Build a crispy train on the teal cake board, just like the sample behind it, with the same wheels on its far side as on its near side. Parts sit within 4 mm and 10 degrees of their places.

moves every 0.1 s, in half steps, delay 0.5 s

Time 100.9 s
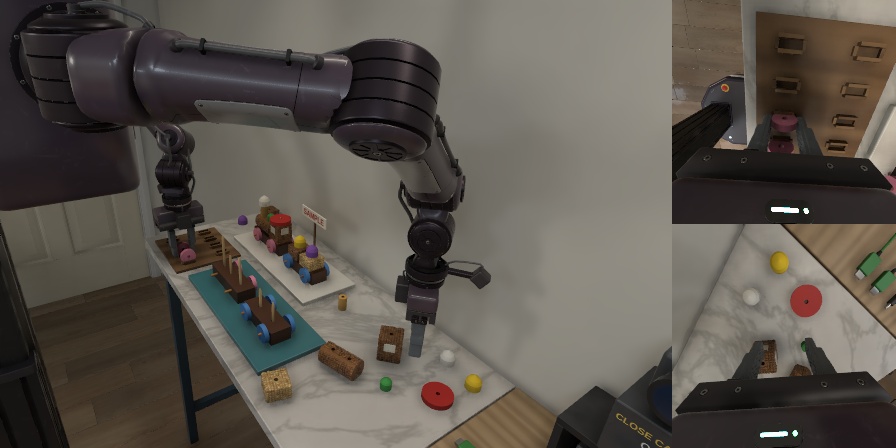C526 R541635406500600499479499402057e511521353 L406649503500600500582500558033e356531531

L500454500
L497446499500502500500
L501458496500512500500
L503478491501524502500
L507488483501532502500
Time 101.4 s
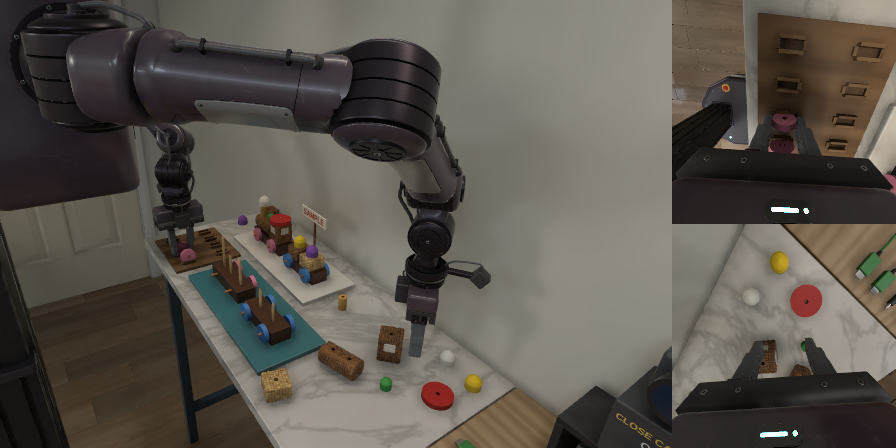C526 R541635406500600499479500402057e511521353 L406648503500600500582500558031e355531531

L514488477500536500500
L520488469500538500500
L525492459500538500500
L529494451500536500500e569508512
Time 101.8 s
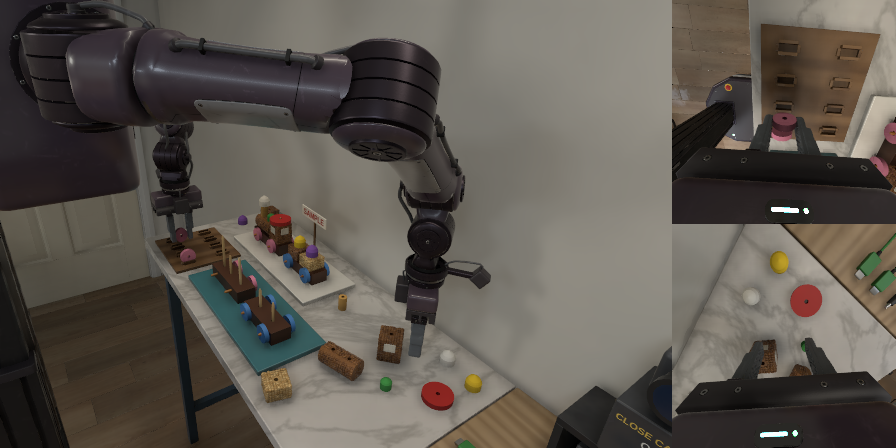C526 R540635406500600500479500402057e511521353 L406638502501600500584500555030e350527530

L530496447500536500500e578508509
L533498444500536500500
L536500441500536500500
L537502438500538500500
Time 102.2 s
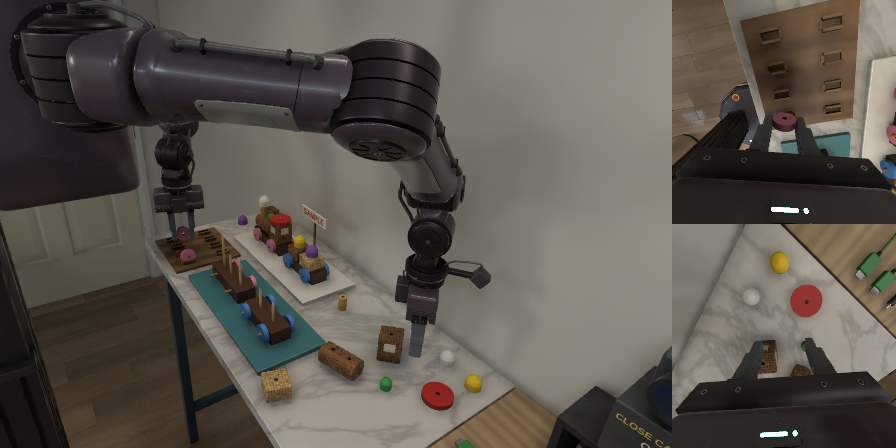C526 R541635406500600499479499402057e511521353 L410636498500600500595500531030e355528532

L537502438500538500500
L539504438499536498500
L537506438499536498500e590512472
L534508441500536500500e584514468
